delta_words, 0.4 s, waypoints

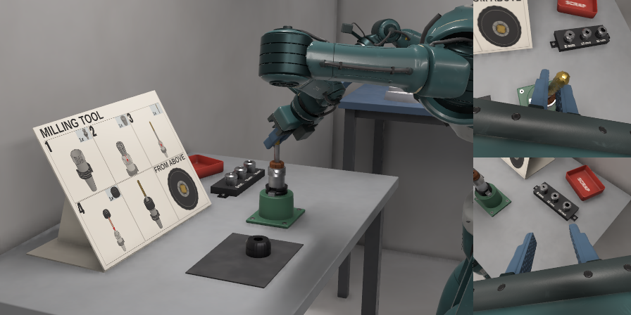R 235 357 1900, -71 66 -23, -46 -19 87, 50. L 80 424 1608, -49 69 54, 75 1 66, 11. Base. Camera 599, 0 28 96, 100 0 0

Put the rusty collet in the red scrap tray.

R right 0 L up 55 tipaway 0 close 11
